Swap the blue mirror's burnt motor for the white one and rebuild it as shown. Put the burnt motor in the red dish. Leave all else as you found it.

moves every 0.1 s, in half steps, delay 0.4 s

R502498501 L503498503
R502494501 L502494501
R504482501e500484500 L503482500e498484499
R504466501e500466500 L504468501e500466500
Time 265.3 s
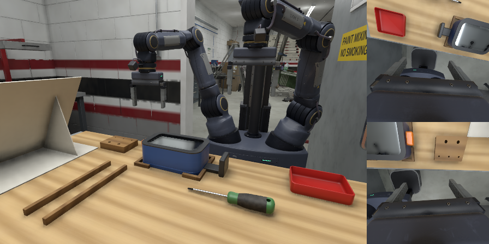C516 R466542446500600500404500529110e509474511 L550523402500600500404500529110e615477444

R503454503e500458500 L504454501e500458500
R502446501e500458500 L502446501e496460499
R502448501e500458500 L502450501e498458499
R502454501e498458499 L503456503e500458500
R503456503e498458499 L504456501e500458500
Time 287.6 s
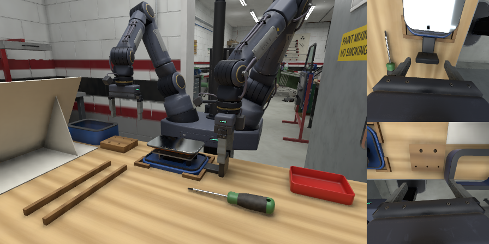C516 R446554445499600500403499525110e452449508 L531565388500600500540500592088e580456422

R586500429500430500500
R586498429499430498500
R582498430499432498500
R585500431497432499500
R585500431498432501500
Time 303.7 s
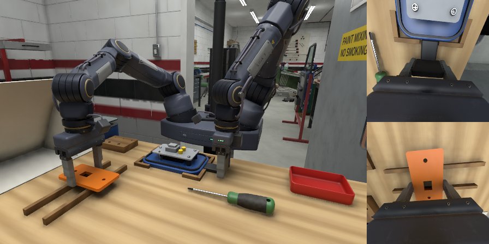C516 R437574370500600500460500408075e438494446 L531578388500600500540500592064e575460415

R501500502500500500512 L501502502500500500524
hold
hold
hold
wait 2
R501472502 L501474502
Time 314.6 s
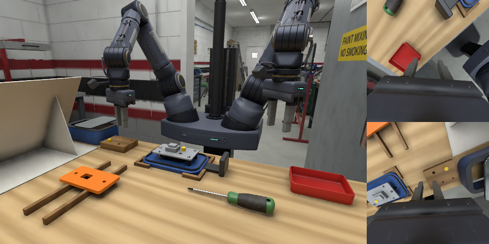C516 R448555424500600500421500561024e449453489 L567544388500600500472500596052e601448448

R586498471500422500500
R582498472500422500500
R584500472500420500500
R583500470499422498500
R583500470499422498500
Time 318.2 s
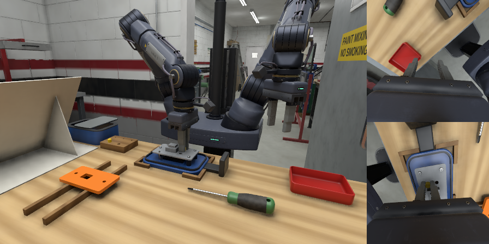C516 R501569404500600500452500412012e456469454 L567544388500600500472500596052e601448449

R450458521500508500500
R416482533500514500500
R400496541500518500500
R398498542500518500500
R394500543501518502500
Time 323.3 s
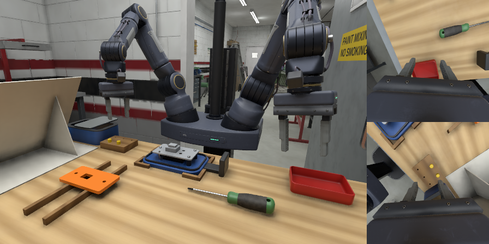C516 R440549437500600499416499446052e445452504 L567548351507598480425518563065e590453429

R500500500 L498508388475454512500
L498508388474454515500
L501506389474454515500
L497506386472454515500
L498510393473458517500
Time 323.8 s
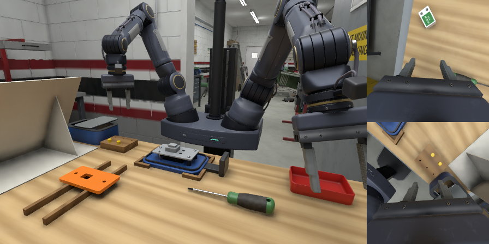C516 R439544444500600500411500455052e452449513 L566551320512593464404520520065e579463412

L499524408476466516500
L501536431482474513500
L500528462488484508500
hold
hold
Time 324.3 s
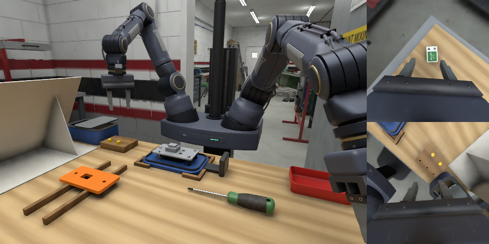C516 R439544444500600500411500455052e452449513 L566554290517585450403506476065e568482397

hold
hold
hold
hold
L499522498
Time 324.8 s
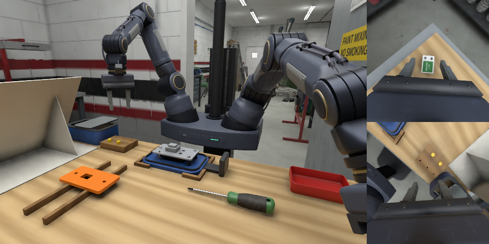C516 R439544444500600500411500455052e452449513 L566558283519582446406500467065e566493391

L500546496499502498500
L499558494
L500552496
L500542500
L501532502
L499530503
L501526502
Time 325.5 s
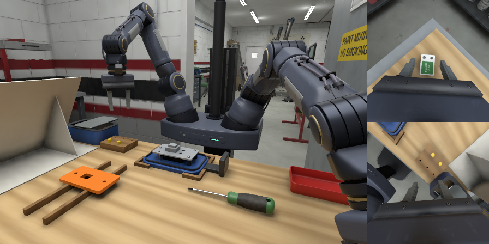C516 R439544444500600500411500455052e452449513 L565568282519582446405500468065e565498389

L501516502
hold
hold
L501496502498500501460
L501496502498500501460
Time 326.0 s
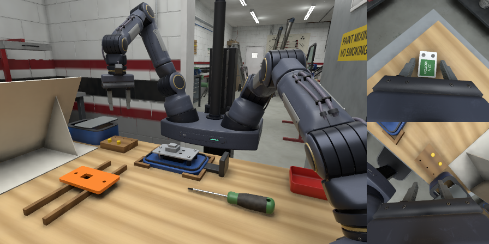C516 R439544444500600500411500455052e452449513 L565577282519582446405500468065e564503388

L501498502500500500460
hold
L500498504500500500460
L500498504500500500460
L501498502500500500490
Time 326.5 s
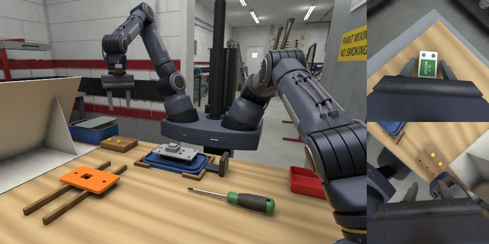C516 R439544444500600500411500455052e452449513 L565577282518582445405500468065e564503388

L501498502500500500490
L501498502500500500490
hold
hold
hold
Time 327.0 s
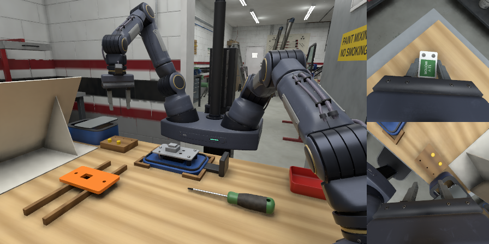C516 R439544444500600500411500455052e452449513 L565577282519582445405500468043e564504387

hold
L501452502
L500408504500502500500
L492396511503508496500
L483418521509516491500
L467452538523534483500
L452486558533550476500
L445500566535558475500
L440500570537564476500
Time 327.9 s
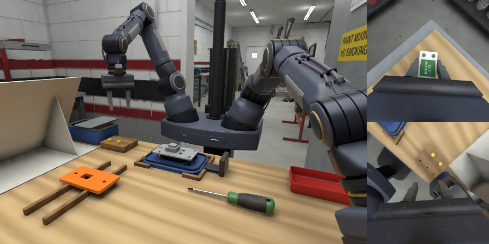C516 R439544444500600500411500455052e452449513 L565563282518582446404501470043e565496390

L441500568536566478500
L441502568534566484500
L442502569533566486500
L444500568534568488500
L441500568533568491500
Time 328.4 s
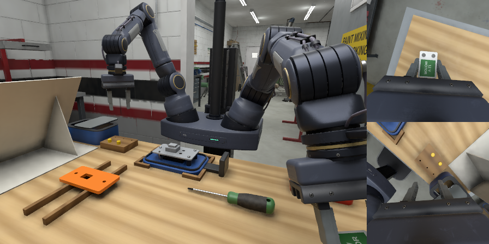C516 R439544444500600500411500455052e452449513 L552557296514592462405523519043e563489393

L441500568531568496500
L443498567531570501500
L442498569530572503500
L442498569529572506500
L443498567528568509500
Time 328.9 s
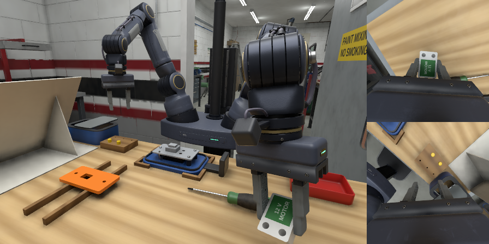C516 R439544444500600500411500455052e452449513 L536558314510598486440517578043e560488395

L441500568528570513500
L441498568527570516500
L442496569527570520500
L442496569526568523500
L442498569526568527500
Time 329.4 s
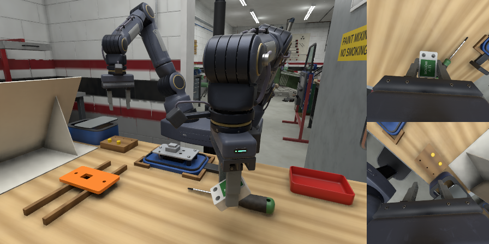C516 R439544444500600500411500455052e452449513 L520558332504600509501491600043e556490395

L441496568525568530500
L443496567522564534500
L443496567522562536500
L445496566522562538500
L448504562521558539500
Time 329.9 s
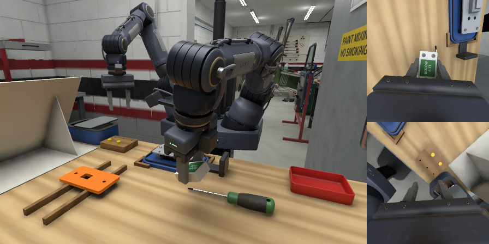C516 R439544444500600500411500455052e452449513 L503557350499594533564476573043e551495394

L465534543514538529500
L484566523507518514500
L496580511
L500572504
L503550501
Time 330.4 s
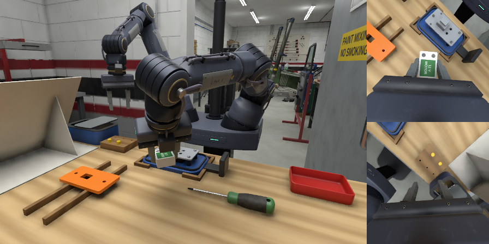C516 R439544444500600500411500455052e452449513 L487557368494584554598494520043e544503394

L503530501
L503514501
hold
hold
hold
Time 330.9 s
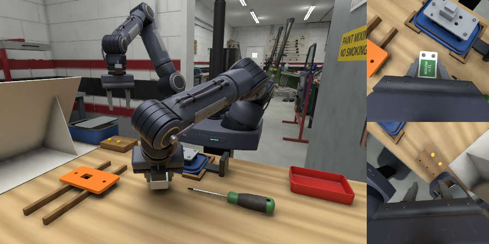C516 R439544444500600500411500455052e452449513 L485575370493582557599500512043e543511392

hold
hold
L504498500
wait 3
L501498502500500500512
hold
hold
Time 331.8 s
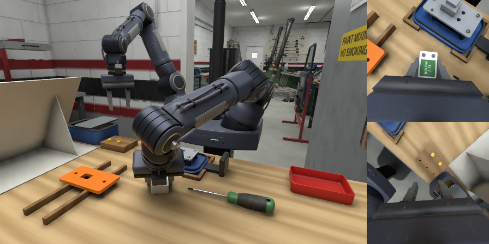C516 R439544444500600500411500455052e452449513 L485577370493582557599500512043e543512392

hold
hold
hold
L503476501
L503434501
L504404503
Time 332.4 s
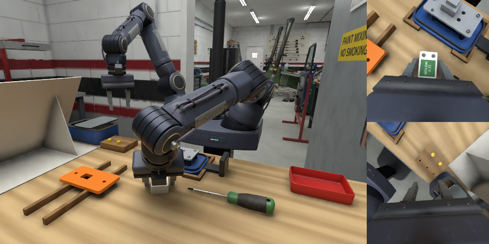C516 R439544444500600500411500455052e452449513 L485577370493582557599500512055e543512392

L505398502
L522418494495490494493
L550452485483472482500
L578480474473456471500
L591496468470448470500
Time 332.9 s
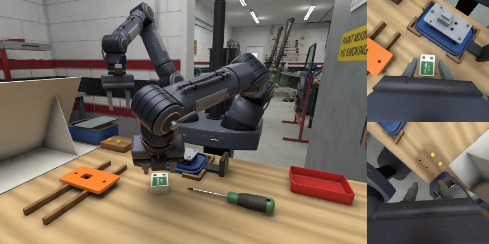C516 R439544444500600500411500455052e452449513 L485565370493582557599500512055e543506393

L592502465468444473500
L594502465464440475500
L592500465466440479500
L594500465465438483500
L585510469468446489500
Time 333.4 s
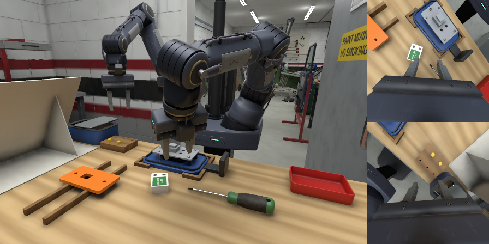C516 R439544444500600500411500455052e452449513 L499554365495591540590487541048e557486396

L567528477474458492500
L542532487483472497500
L517518494493488499500
hold
hold
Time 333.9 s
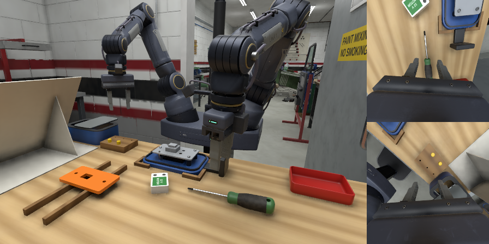C516 R439544444500600500411500455052e452449513 L524555355499600507552494585048e572468407

hold
hold
hold
hold
hold
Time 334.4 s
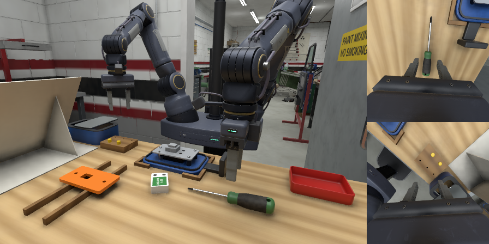C516 R439544444500600500411500455052e452449513 L529560353500600500541500591048e573467408

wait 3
L499518503
L499538503
L499548503
L499548503
L499542503
L501538502
L503538501
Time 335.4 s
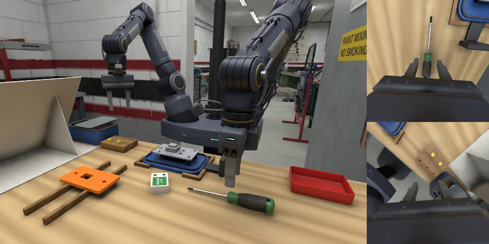C516 R439544444500600500411500455052e452449513 L529565353500600500541500591048e573468407

L503536501
L501522502
hold
hold
L501498502500500500460
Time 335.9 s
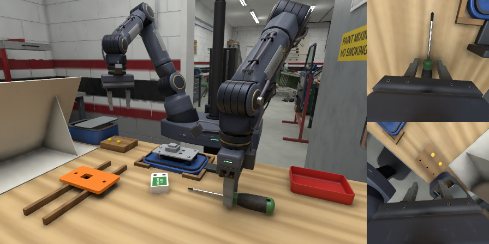C516 R439544444500600500411500455052e452449513 L529577354500600500541500591048e570473403

L501498502500500500460
L501498502500500500460
L501498502500500500460
hold
hold
hold
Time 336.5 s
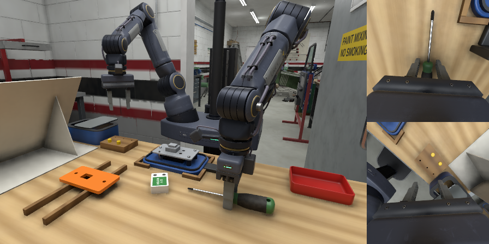C516 R439544444500600500411500455052e452449513 L529579354500600500541500591034e570474402

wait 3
R528472476500488500514 L501456502
R556444449500474500500 L501412502
R568432437500468500500 L501392502
R566436438500470500500 L500402504500500500500
R566436438500470500500 L488416512495506503500
R564436439500470500500 L479430521485516505500
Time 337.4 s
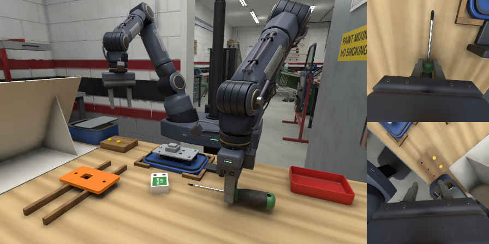C516 R443540440500600500414500450052e452449512 L528573354500600500541500591026e570473403

R566436438500468500500 L469448532471530509500
R566436438500468500500 L457462540459542511500
R567436440499470498500 L449474546453548509500
R566436438499470498500 L447478547452548505500
R566436438500470500500 L446478550447544501500
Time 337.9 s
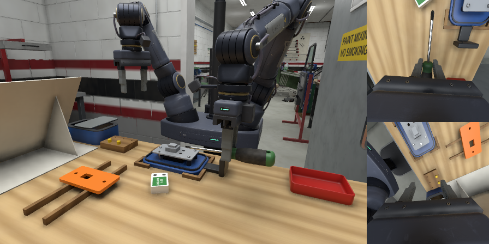C516 R460523423500600500432500427066e449451501 L525550356497600492548509587026e575462413

R561442442500472500500 L447478552446542499500
R538464464498482501500 L447478552446540494500
L449478551447538490500e458480551
R499498503e493504494 L448476553445536486500e451486545
Re494506496 L448474553442532485500
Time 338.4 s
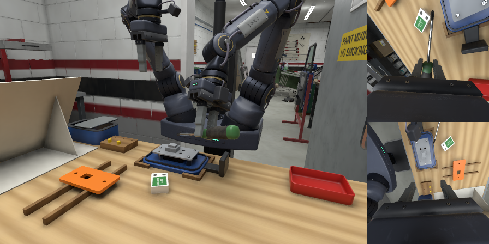C516 R478505406500600501455501411066e450455481 L511544369481586453577543547026e579451430

L445474552440530484500
L445472552439526482500
L447470556437522479500
L446470559434518478500
L448472558436514477500
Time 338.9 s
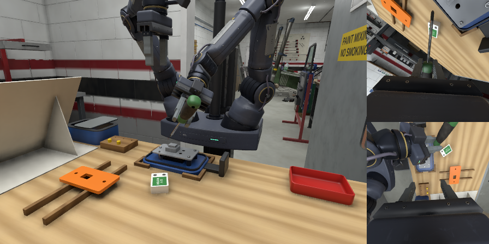C516 R481502403500600500460500408066e452457474 L497538382468557424590543495026e568447442

R501502502 L453474555438508476500
R503522501 L471482538459504484500
R503546501
R503558501
R503556501 L504498498
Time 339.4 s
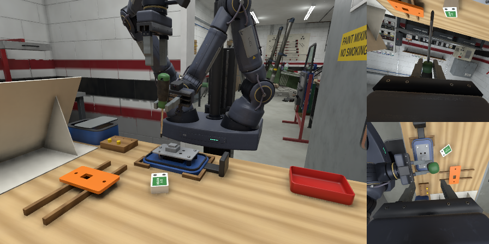C516 R481502403500600500460500408066e452457475 L483531397461515409592510462026e544451451

R501546502
R501534502500500500460
R503516501500500500460
R504504503500500500460 L503498501498500501500
hold
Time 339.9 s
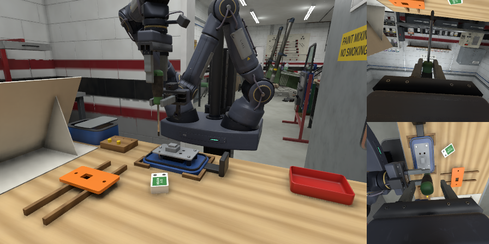C516 R481515403500600500460500408066e450458475 L480529401460505408592500460026e535455456

R501498502500500500460
R503498501500500500462
hold
R503498501
hold
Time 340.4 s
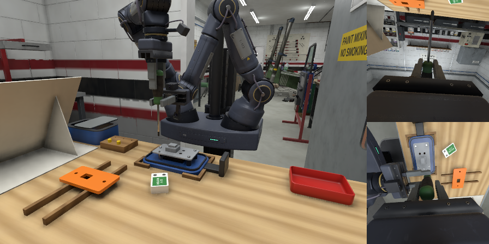C516 R481519403500600500460500408030e450458475 L480529401460505408592500460026e535455456

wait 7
L502498504500500500526
R504498500
hold
hold
hold
R501498502
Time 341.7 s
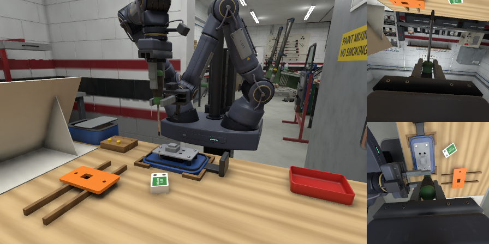C516 R481519403500600501460500408029e450458474 L480529401460505408592500460026e535455456

hold
hold
L511498519
L527496558
L543496577506500504500
L556500562519498511500
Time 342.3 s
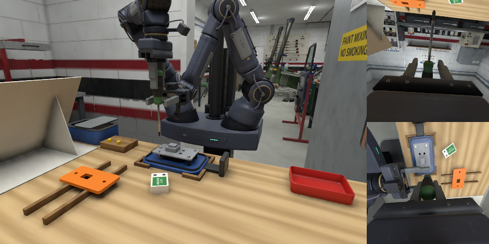C516 R481519403500600500460500408029e450458474 L480529401460505408592500460052e535455456

L563508526534494521500
L572514493551490533500
R503500501500522500500 L578518474560484538500
R503502505500568500500 L580518469564480538500
R504502509500604500500 L578518472562476537500
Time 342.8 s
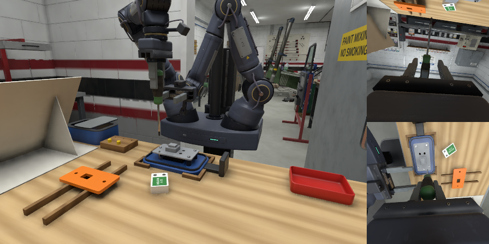C516 R481518403500600500460500408029e450458474 L488529413460509409592506460052e541451461

R502502510500618500500 L580518473561472535500
R502504510500618500500 L578516474559468532500
R501504511500618500500 L577516475558464530500
R502502508500618500500 L577514475558460528500
R500502509500622500500e512490507 L578514474558454524500
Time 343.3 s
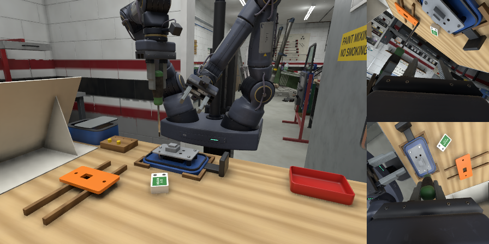C516 R481519404500600500424500435029e452456476 L508534408465544417585551491052e574444451

R502504510500620500500 L577514475556452520500
R501504511500618500500 L577514477554448516500
R501504511500620500500 L580514478552444513500
R501502511500620500500 L580514478551444509500
R500502509498622501500 L580512478549442506500
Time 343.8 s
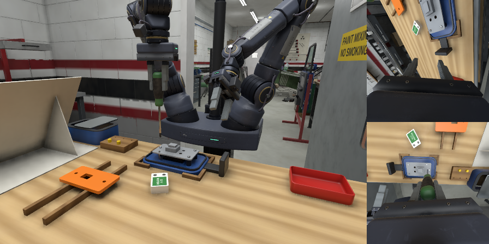C516 R482520406500600500408500539029e457453479 L529538400474575439561562550052e604448456

R502504508498620501500 L579510480547440500500
R502504508500618500500 L577510481544438495500
R501504511500620500500 L578510479542436491500
R500508509500596500500 L563508484533450491500
R501518506500548500500 L532502494517476494500
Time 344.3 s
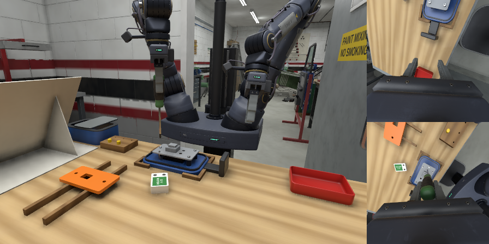C516 R482522408500600500495500600029e462450482 L551542393487595471516531594052e607448458

R500522504
R499514503 L499498503499500498500
hold
R499498503
hold
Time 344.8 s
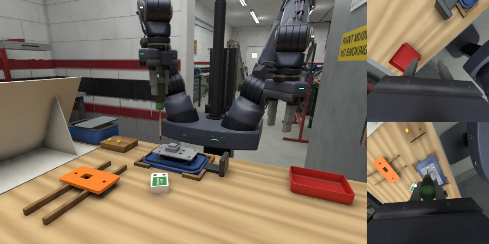C516 R482525409500600500574500567029e466448484 L567544388499600500472499596052e598447450

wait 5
R499498503
hold
hold
R497508504499500498500
R495520503
R495522503
R498518501499494498500
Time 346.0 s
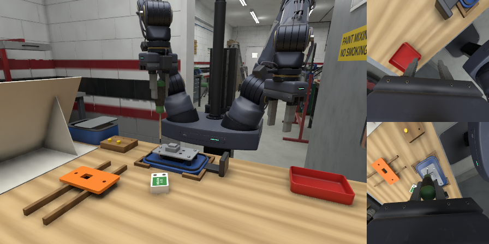C516 R482527409500600500574500567029e465448483 L567544388500600500472500596052e597447450

R501510502500454500500e484506494
R499506503500412500500
R499506503500392500500
R499504503500388500500
R499504503500388500500
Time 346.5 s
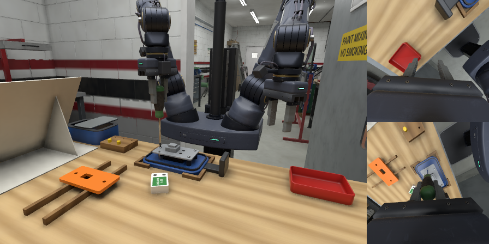C516 R481531409501600500573499568029e465449483 L567544388500600500472500596052e597447450

R499504503500388500500
R499504503500388500500
R499504503500388500500
R499504503500388500500
R500504504501390502500
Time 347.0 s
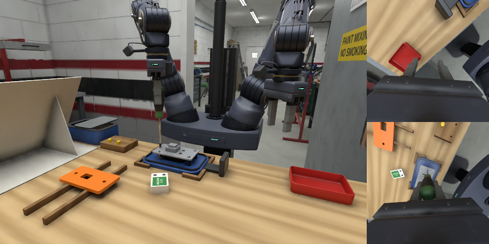C516 R481531409501600501489499599029e460451481 L567544388500600500472500596052e597447450

R500504504501390502500e477512493
R499504503500388500500
R497504504500388500500
R499504503501388502500
R499504503501388502500
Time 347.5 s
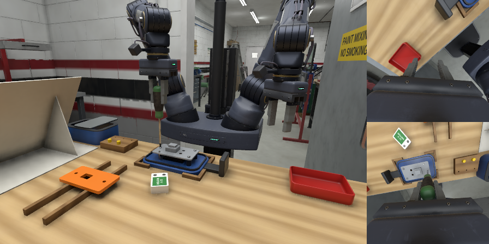C516 R481531409500600501409499541029e456453480 L567544388500600500472500596052e597447450

R499504503501388502500
R499504503500390500500
R499504503500388500500
R499504503500386500500e473520490
R499506503500388500500
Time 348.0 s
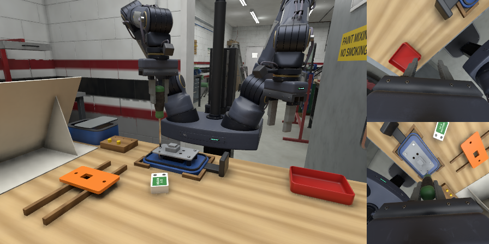C516 R481531409499600500419499441029e450456479 L567544388500600500472500596052e597447450

R499506503500390500500
R499504503498388501500
R499506503498390501500
R499506503500386500500e471528485
R499506503500388500500
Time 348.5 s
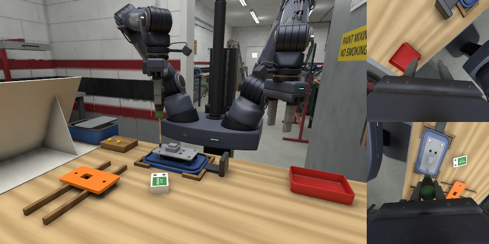C516 R481531409500600499509499400029e444460477 L567544388500600500472500596052e597447450

R499504503500398500500
R499504503500434500500
hold
hold
hold
